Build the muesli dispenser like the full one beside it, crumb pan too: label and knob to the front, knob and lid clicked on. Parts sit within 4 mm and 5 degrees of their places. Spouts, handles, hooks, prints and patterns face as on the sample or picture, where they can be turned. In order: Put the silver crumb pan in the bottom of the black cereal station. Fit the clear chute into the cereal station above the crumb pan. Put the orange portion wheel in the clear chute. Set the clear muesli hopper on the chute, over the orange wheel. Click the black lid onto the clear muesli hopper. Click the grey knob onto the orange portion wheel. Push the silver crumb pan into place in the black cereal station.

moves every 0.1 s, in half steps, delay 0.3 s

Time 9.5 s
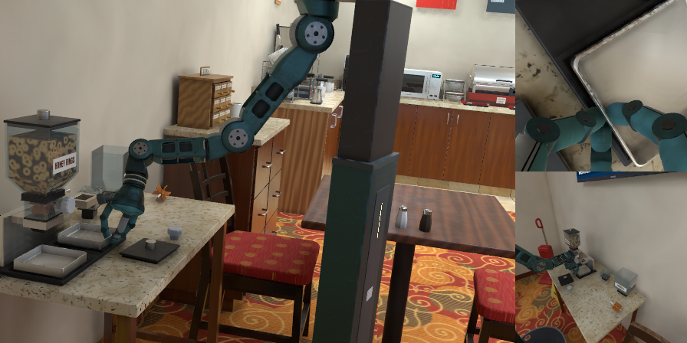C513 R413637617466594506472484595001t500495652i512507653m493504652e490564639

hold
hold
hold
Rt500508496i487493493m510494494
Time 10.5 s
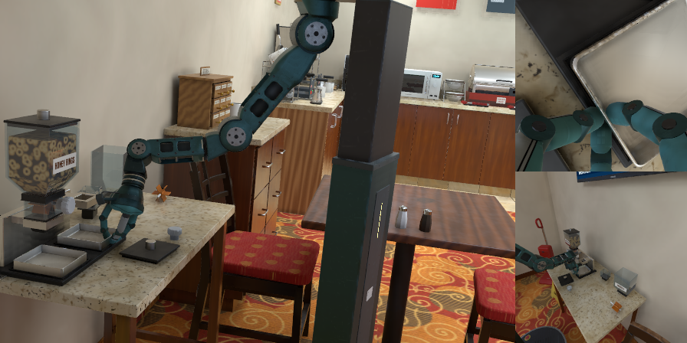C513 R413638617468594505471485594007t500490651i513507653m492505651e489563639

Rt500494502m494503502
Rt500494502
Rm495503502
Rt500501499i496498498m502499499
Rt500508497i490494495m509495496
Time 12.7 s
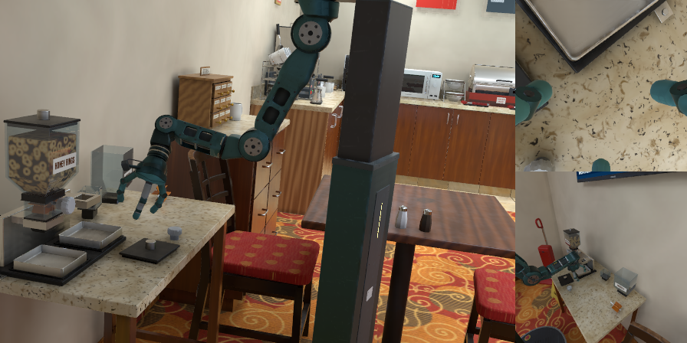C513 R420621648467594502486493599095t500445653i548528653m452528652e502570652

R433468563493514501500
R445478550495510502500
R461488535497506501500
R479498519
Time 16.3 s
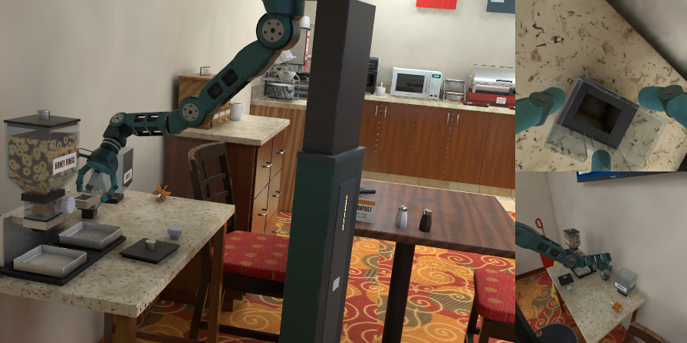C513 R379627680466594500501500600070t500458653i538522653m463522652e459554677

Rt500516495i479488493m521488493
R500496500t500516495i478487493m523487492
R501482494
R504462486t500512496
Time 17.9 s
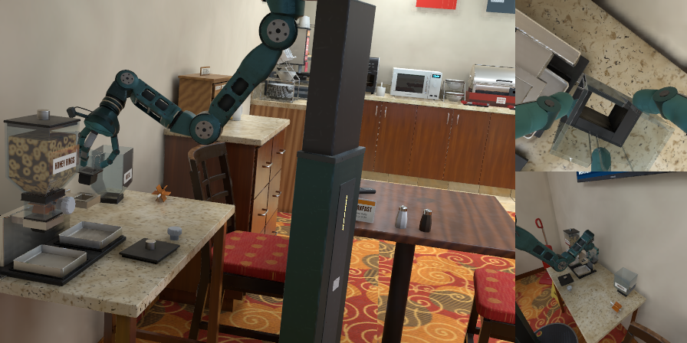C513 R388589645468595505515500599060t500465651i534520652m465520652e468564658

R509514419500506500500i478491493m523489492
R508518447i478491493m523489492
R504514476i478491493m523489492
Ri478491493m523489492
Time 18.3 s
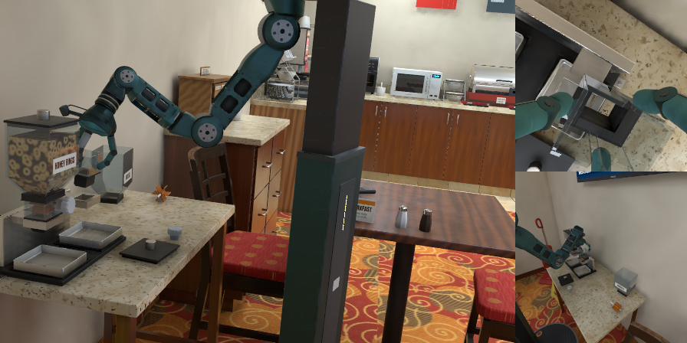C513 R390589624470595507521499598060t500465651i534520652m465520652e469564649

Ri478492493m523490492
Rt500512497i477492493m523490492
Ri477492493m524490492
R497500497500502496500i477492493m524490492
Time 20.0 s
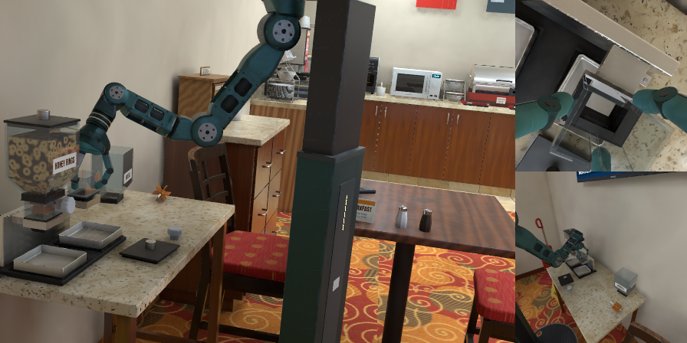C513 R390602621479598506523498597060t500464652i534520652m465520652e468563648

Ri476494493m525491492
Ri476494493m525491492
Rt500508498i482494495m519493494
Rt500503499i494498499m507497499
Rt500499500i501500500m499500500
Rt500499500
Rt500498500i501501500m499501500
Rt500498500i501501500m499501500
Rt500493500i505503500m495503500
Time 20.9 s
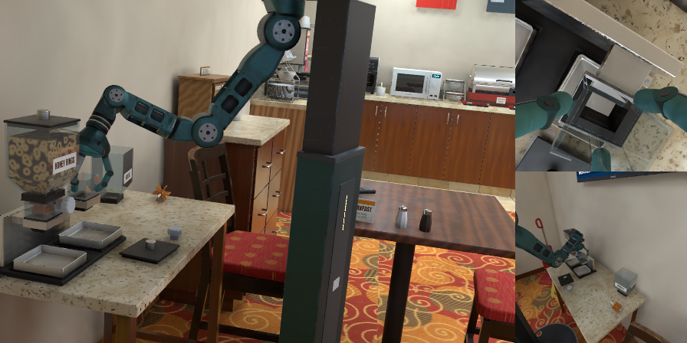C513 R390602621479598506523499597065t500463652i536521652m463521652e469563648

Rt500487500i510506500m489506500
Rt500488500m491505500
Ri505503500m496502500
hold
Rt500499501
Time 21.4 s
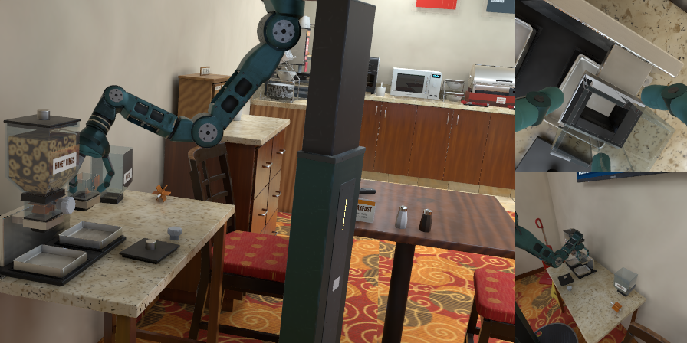C513 R390602621479598506523498597085t500451652i544526652m455526652e469563648

Rt500499501
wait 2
R500480500t500506500i495497501m505497501
R500456500t500511500i490494501m510494501
R500434500t500512500i490494500m510494500
R501426503500502500500t500512500i489494500m511494500
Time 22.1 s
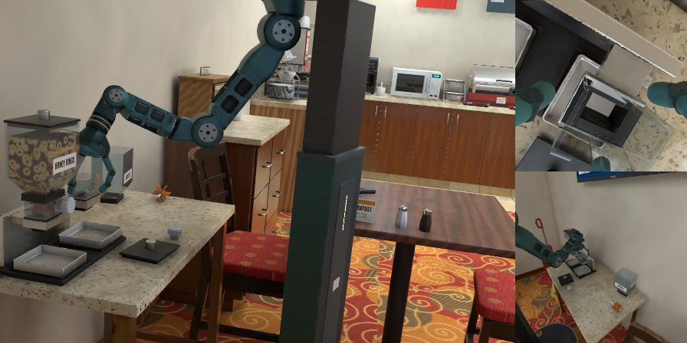C513 R390602621479598506523498597089t500448653i546526652m455526652e468563648

R507440518499506502500t500513500i489494500m511494500
R514464539497510503500t500513500i489494500m511494500
R524492565494516504500t500513500i489494500m511494500
R534508587493522506500t500505500i492495500
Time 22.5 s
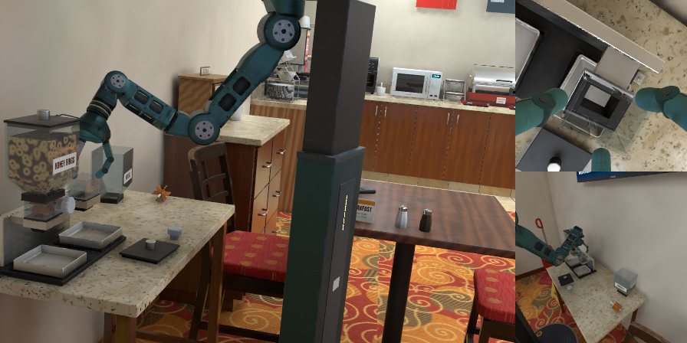C513 R390589621478597506523499597060t500463653i533519653m467519653e465561648

R539522600492528508500t500509496i488493495m512493495
R540528603492530509500t500503500i498499500m502499500
R538534602492532509500t500503499i497498499m504498499
R539536600492534509500t500512494i484491491m516491491
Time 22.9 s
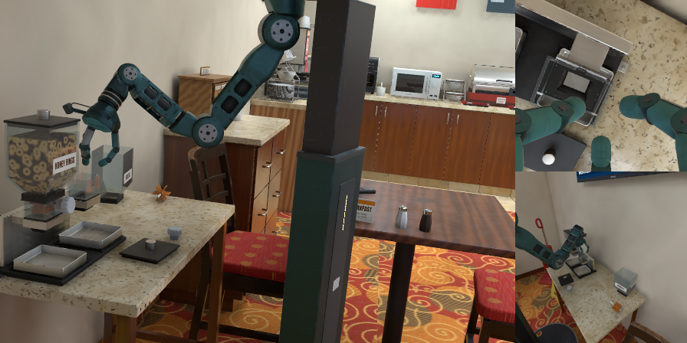C513 R397588638475597505538505592028t500477652i519511652m481511652e474567655

R537536599492536509500t500500501i500500501m500500501
R538536597491536511500t500504499i495497498m506497498
R536536597491534511500t500512495i487492492m514492492
R537536595491534511500t500496502i506503503m494503503
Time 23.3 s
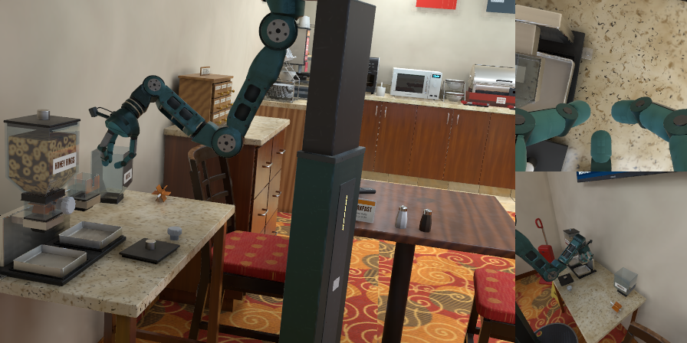C513 R404594657470595505556514582008t500486648i510506647m491505647e490574662

R535534594491536511500
R536534592489536510500
R535534594491536511500
R535534594492536509500
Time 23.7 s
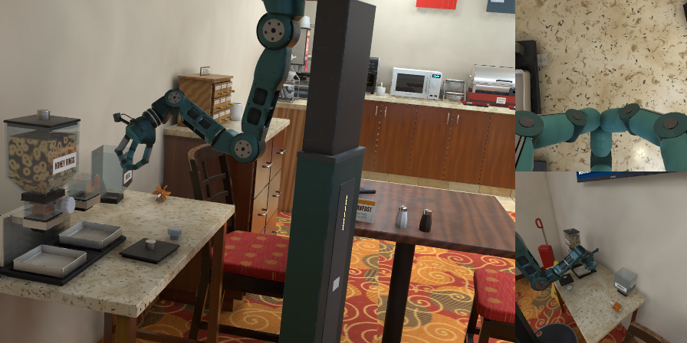C513 R412602679463593506575526561015t500483651i513508651m487507651e504576662

R537534595492536509500
R538534597491536511500
R537536599491534511500
R537536599492534509500
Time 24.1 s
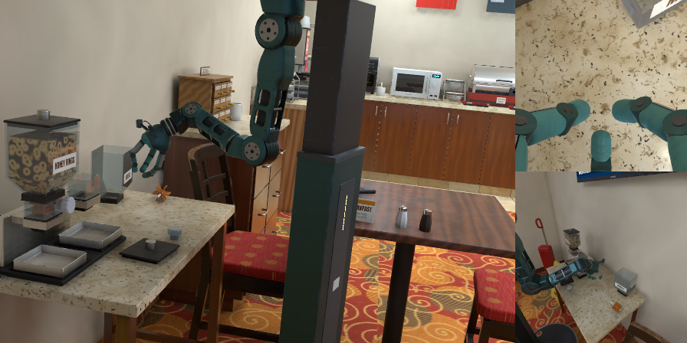C513 R418608697459591509584535541024t500480652i517510652m483510652e510577661

R537536601492534509500
R539536600492532508500
R538536597492528508500
R532534591495524507500
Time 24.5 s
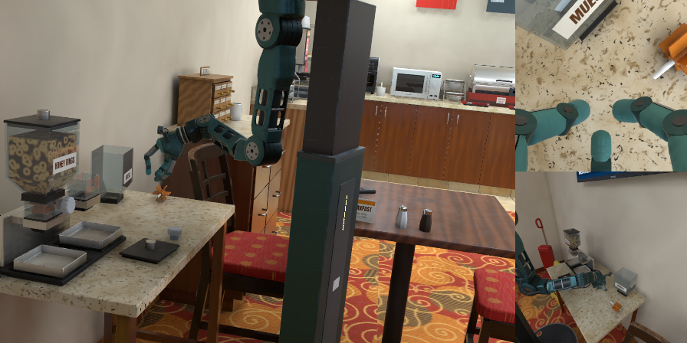C513 R426616717454588513589543517024t500480652i518510652m483510652e510577663

R523530571496518505500
R513524549497512503500
R507514525499508502500
R501506507
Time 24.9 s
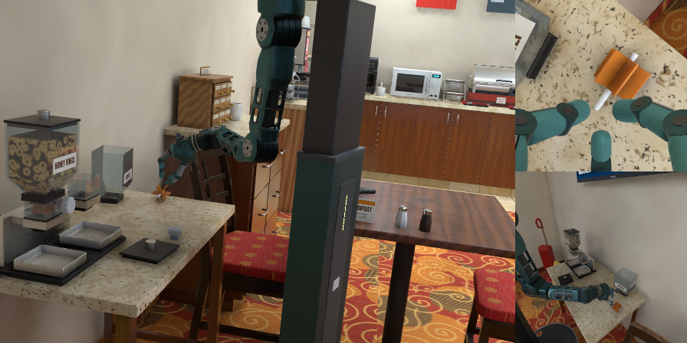C513 R433623737452586517587549497024t500480652i518510652m483510652e508576670

hold
hold
R491512500t500503500i498499500m502499500
R484524502t500505500i496498500m504497500
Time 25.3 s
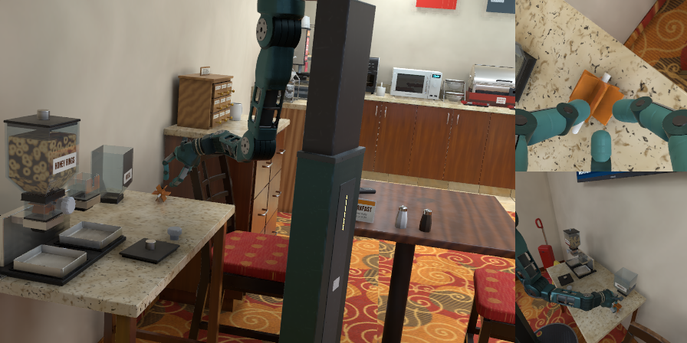C513 R434626742452586518586550493024t500480652i518510652m483510652e507576672

R481530503t500505500
R483528504t500505500i496498500m505497500
R488520503t500505500i496498500m505497500
R492512503t500505500i496498500m505497500
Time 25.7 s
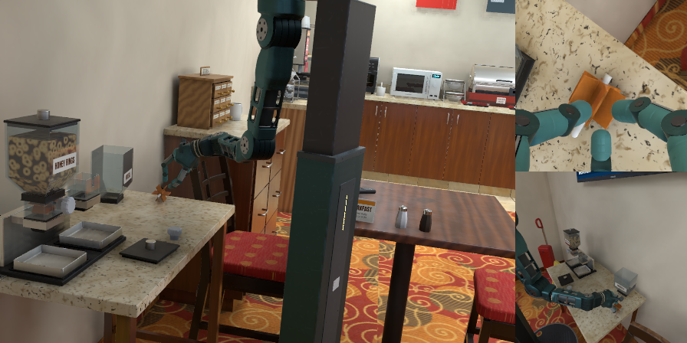C513 R432629742452586518586550493018t500484652i515509652m485509653e506575673

R497506501t500505500i496497500m505497500
Rt500500499i496497500m501500500
Rt500499499i495497500m500500499
Ri494497499
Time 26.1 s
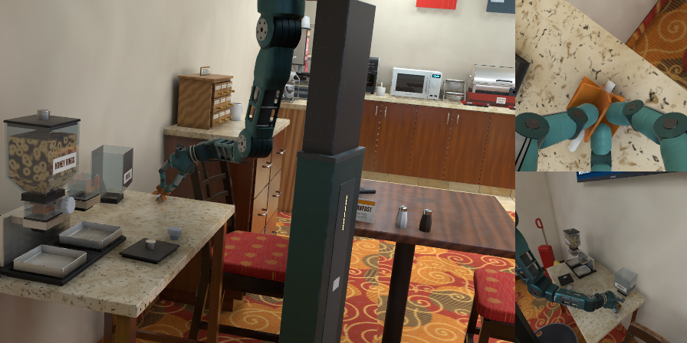C513 R430633743452586518586550493007t500489653i511506653m490506653e504575675

Rt500503499i496498498m505497498
Rt500510496i491495494m512493494
Rt500515492i485491489m517490489
Rt500516491i483490487m517490488
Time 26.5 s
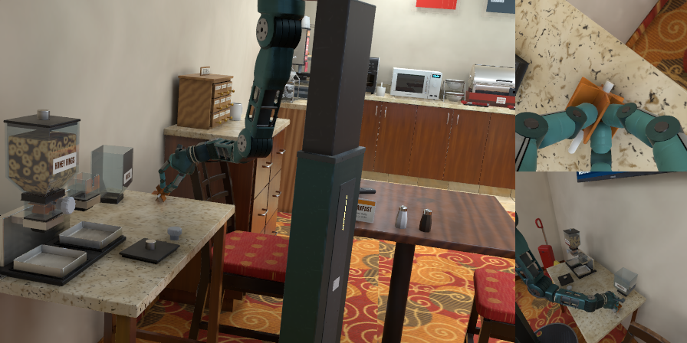C513 R430633743452586518586550493005t500487653i507504653m491505652e504575675

R500498500
R497486497500498500500m516490489
R494472489501496498500i484490489m516490489
R484458467502490496500
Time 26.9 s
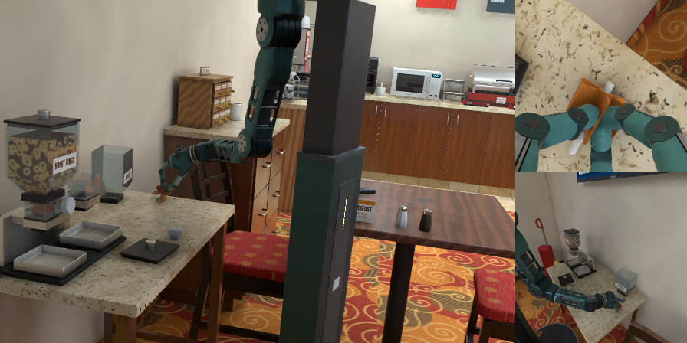C513 R430633743452586518586550493000t500489652i506503652m494504651e504575675

R475450443502484495500
R467442427505478493500t500516492i485490489m516490489
R464440419506474492500i485490489m516490489
R461440415507470490500i485489489m516490489
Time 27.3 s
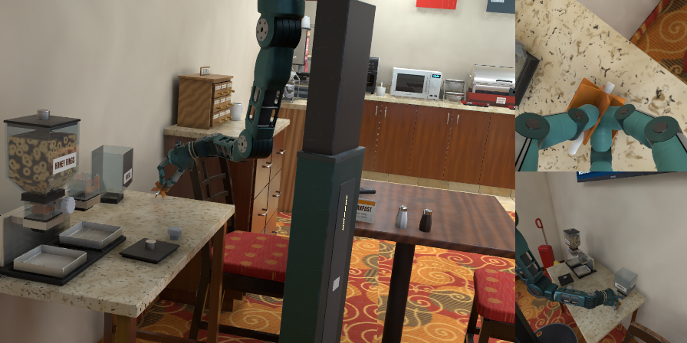C513 R428627738453587516587548497000t500489652i506503652m494504651e505576672

R461442413507468490500i485489489m516490489
R462444412507466490500i485489489m516489489
R463448410507466490500i485489489m516489489
R466450409507466490500i485489489m516489489
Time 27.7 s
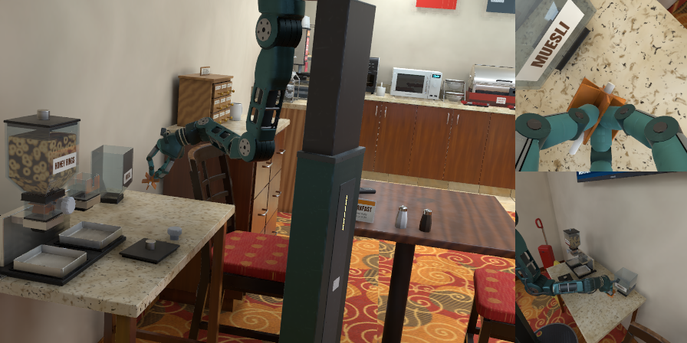C513 R420614721456589512589542517000t500489652i506503652m494504651e505576668

R466452409507464490500i485489489m516489489
R468454409507464490500i485489489m516489489
R468456409507464488500i486489489m516489489
R470460408507464488500i486489489m516489489
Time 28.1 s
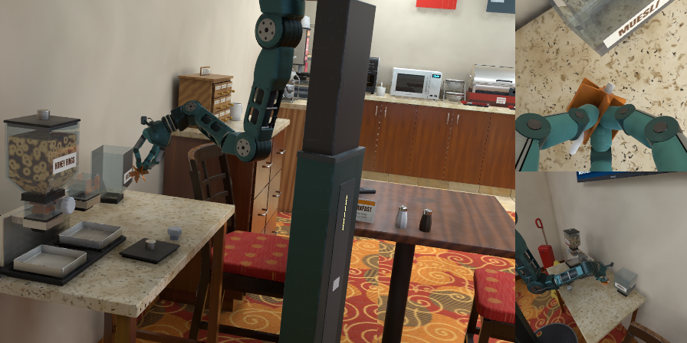C513 R413604702461592507585534540000t500489652i506503652m494504651e501576667

R471460407507464488500t500516491i486488489m515489489
R472460405507466490500i486488489m515489489
R470460404507466490500i486488489m515489489
R470462404507464490500i486488489m515489489
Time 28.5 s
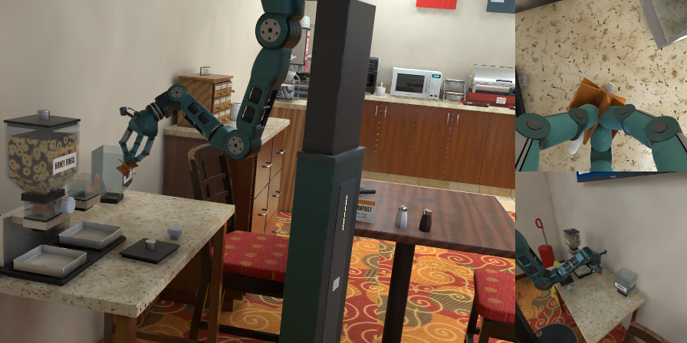C513 R406594680468595503572522565000t500489652i506503652m494504652e492574667

R471462402507464488500i486488490m515489489
R472462400507466488500i487488490m515488489
R470462398507468490500i487488490m515488489
R470464398507470490500i487488489m515488489
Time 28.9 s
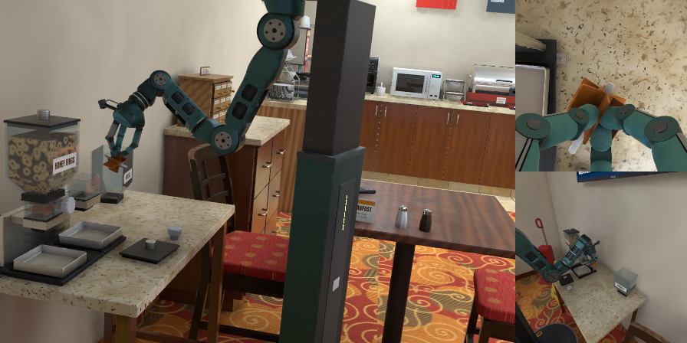C513 R401586660475597502555513582000t500489652i506503652m494504652e479569664

R470468398504470491500i487487489m515488489
R472478400504474491500i487487490m515488489
R474492410505478493500i487487490m515488489
R483508434504484495500i487487490m515488489
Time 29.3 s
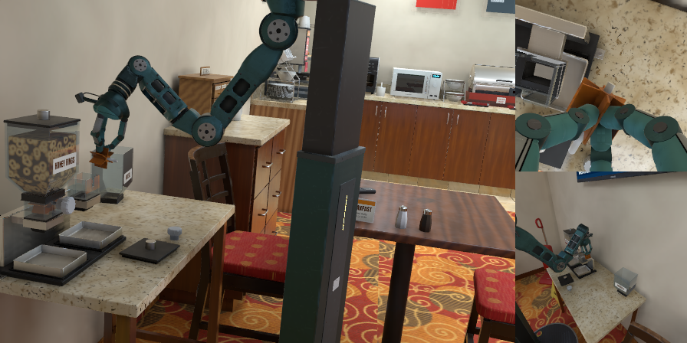C513 R395580641482598502539505592000t500489652i506503652m494504652e465562656

R491520461501488498500i487487490m515488489
R496518485i487487490m515488489
Ri487487490m515488489
Ri487487490m515488489
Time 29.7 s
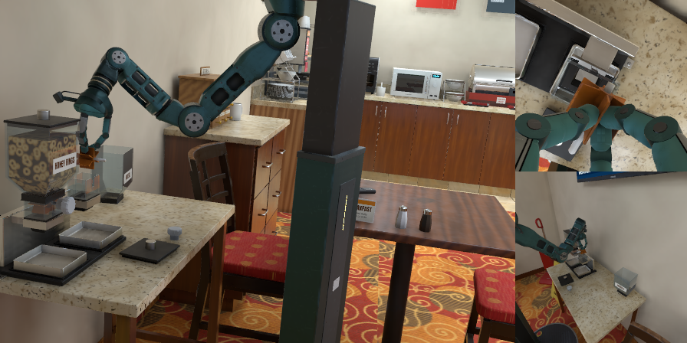C513 R391579625486599503525500597000t500489652i506503652m494504652e459557649

Ri488487490m515488489
Ri488487490m515488489
R500506500496498500500i488487490m515488489
R502514501493498501500i488487490m514488489
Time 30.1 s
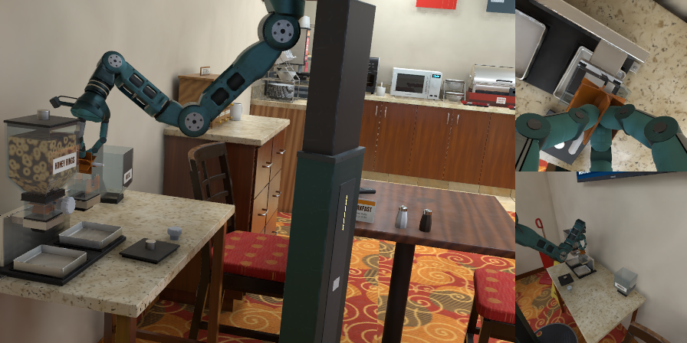C513 R391581624486599502523501597000t500489652i506503652m494504652e459557649

R501522503i488487490m514488489
R501528503t501516490i488487490m514488489
R500532500i488486490m514488489
R500536500i488486489m514488489
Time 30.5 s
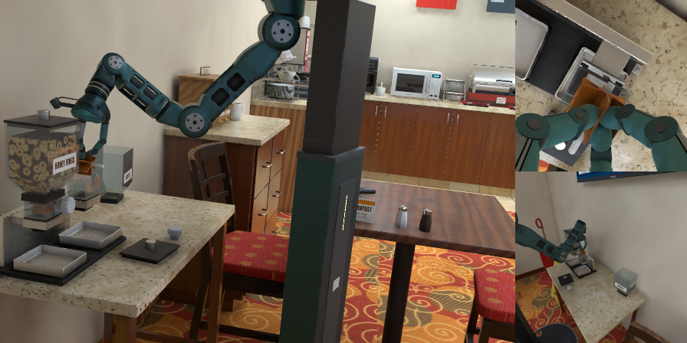C513 R391583624485599499522504597000t500489652i506503652m494504652e461558650

R500536500i488486490m514488489
R500532500i488486490m514488489
R500526500i489486490m514488489
R502522501i489486490m514488489
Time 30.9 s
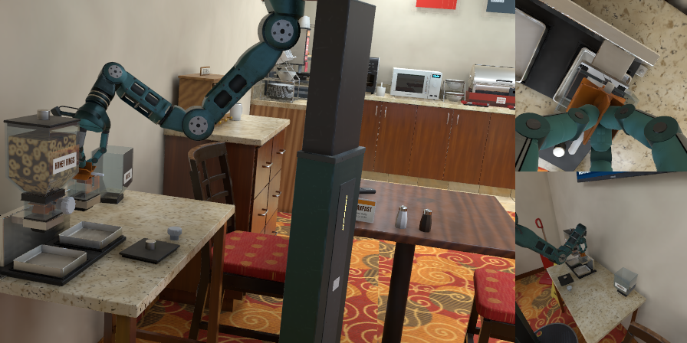C513 R391590624485599499523504597000t500489652i506503652m494504652e463560650

R500514500i489486490m514488489
R500508500i489486490m514488490
Ri489486490m514488489
Ri489486490m513488489
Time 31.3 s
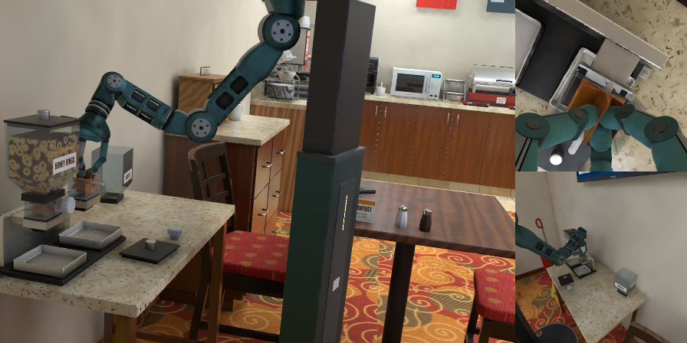C513 R391595624485599499522504597000t500489652i506503652m494504652e465561650

Ri489486491m513488490
Rt501517491i489486491m513488490
Rt500513493i491491493m510491493
Rt500504498i497496498m504497498
Rt500499500i501500500m499500500
Rt500499500
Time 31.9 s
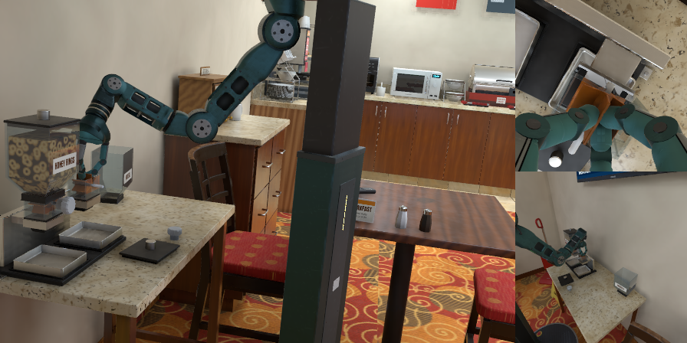C513 R391596624485599499523504597000t500489652i506503652m494504652e465561650

Rt500499499i501501499m499501499
Rt500499499i502501499m498501499
Ri501501500
hold
hold
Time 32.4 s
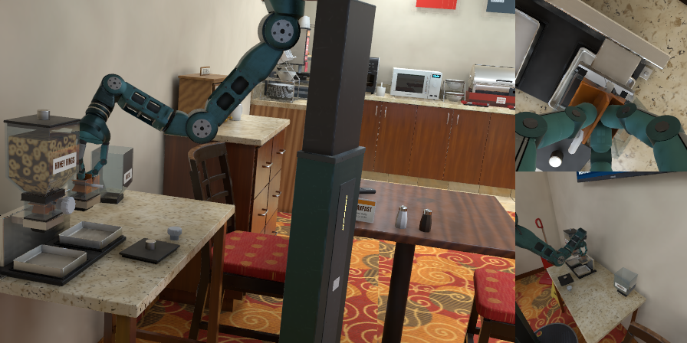C513 R391596624485599499523504597006t500486652i508505651m491505651e465561650

hold
R503480499t500494500i507504500m493504501
R504460500t500488500i513507500m488507501
R505454504t500483500i516509500m484509501
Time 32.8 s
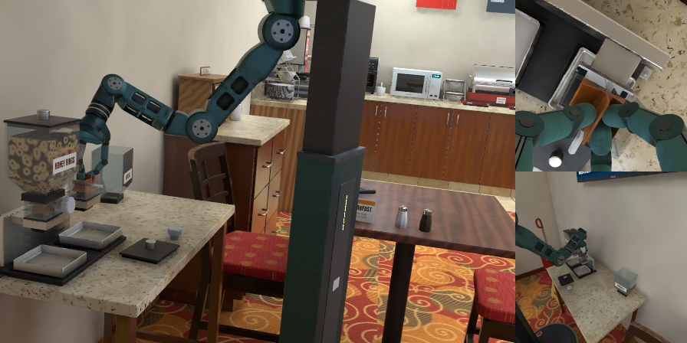C513 R391596624485599499523504597007t500486652i509505652m491505651e465561650

R504464515500502500500t500482501i517510501m483510501
R501478542498508499500t500482501i517510501m483510501
R496490568498514499500t500483500i517510500m484509500
R494500593497520501500t500483500i516509500m484509500
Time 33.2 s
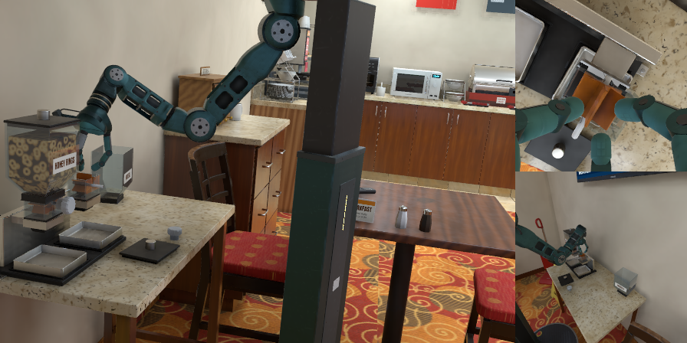C513 R392588625485599499523504597043t500468652i525514652m475514652e463560651

R493502606497524503500t500483500i516509500m484509500
R494504613495526502500t500483500i516509500m484509500
R492502614496528500500t500483500i516509500m484509500
R492504614497532501500t500483499i516509499m484509499
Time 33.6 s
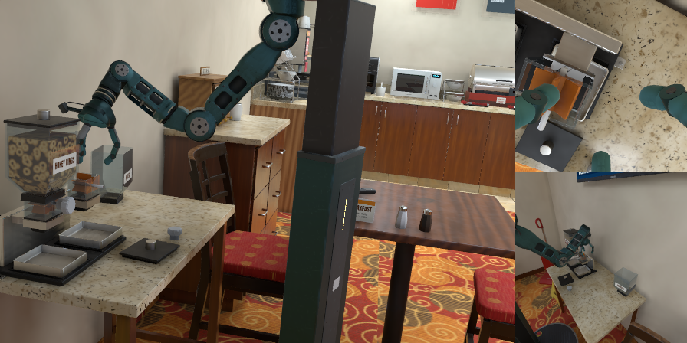C513 R390587645484599499538507592095t500443653i547527653m453527653e465561658

R492502612497532503500t500484500i516509499m484509499
R492504612497532503500t500488500i512507500m488507500
R492502612495532502500t500494500i507504500m493504500
R492502612495532502500
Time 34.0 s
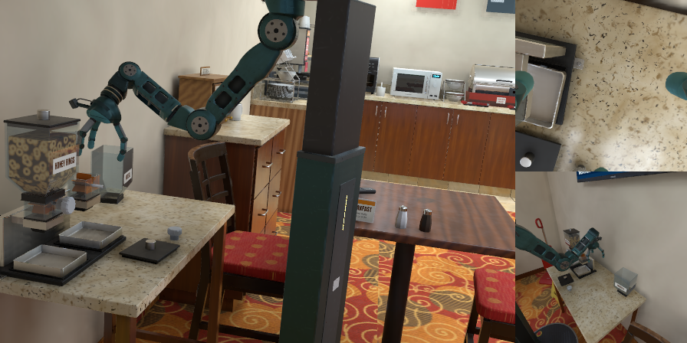C513 R389587666483599499555510583135t500423652i565538653m435538653e466562668

R492502612497532503500
R492504612497530503500
R492502612497530503500
R492502612497528501500
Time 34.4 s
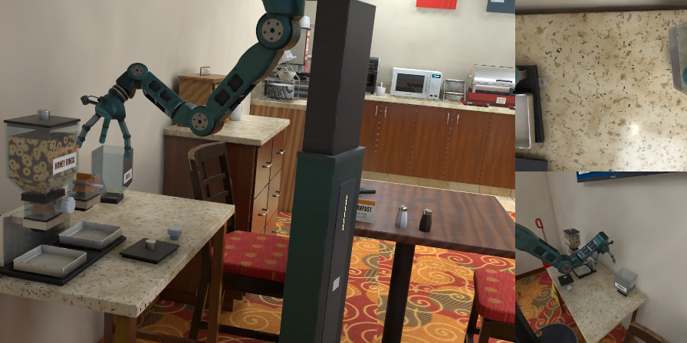C513 R387588692481598499574515566148t500417652i572542653m428542653e466560678

R492502612497524501500
R491504610499520502500
R492504603499516502500
R495508581
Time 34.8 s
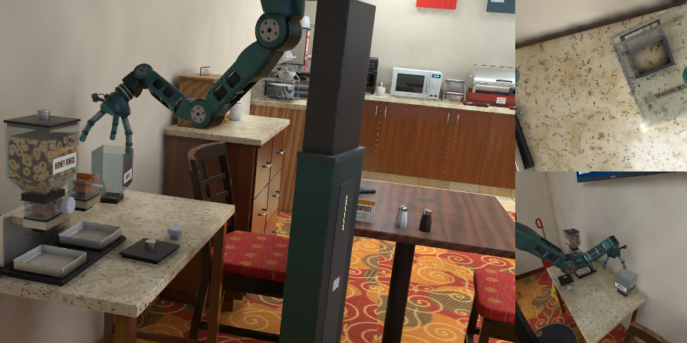C513 R385589713480598500584517552148t500417652i572542653m428542653e465555689

R497510557
R499508528
hold
R500498500
